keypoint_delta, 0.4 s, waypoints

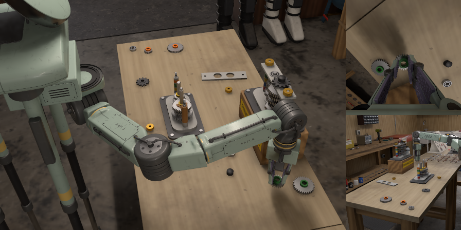R 272 985 789, 1 100 0, -94 1 34, 22. Base. Camera 1054, -3 68 74, 100 4 0

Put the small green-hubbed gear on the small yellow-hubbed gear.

R418404608490500504509499496 B500500500
